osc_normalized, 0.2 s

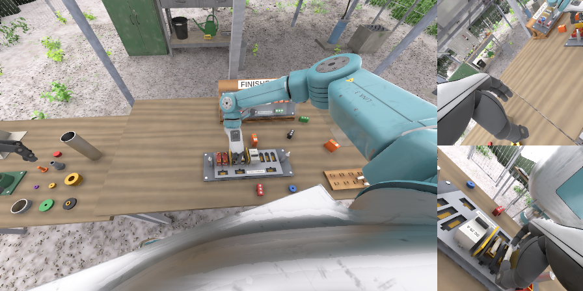R 373 -181 47, -3 1 -100, -97 24 3, 21, tips 17 22 107, 17 70 108, 6 45 63. L 388 400 263, 1 0 -100, -87 50 -1, 66, tips 15 -6 124, 21 -88 125, 4 -87 125. Base. Head -18 57. Camera 110 -22 587, 52 -17 -84, -31 -95 0

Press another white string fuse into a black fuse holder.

[0.000, -0.001, -0.032, 0.000, 0.000, -0.007, 0.88, 0.000, 0.000, 0.000, 0.000, 0.000, 0.000, 0.000, 0.000, 0.000, 0.000, 0.000, 0.000, 0.000, 0.000, 0.000, -0.38, 0.000, 0.000, 0.000, 0.000, 0.000, 0.000, 0.000, 0.000, 0.000, 0.000, 0.000, 0.000, 0.000, 0.000]
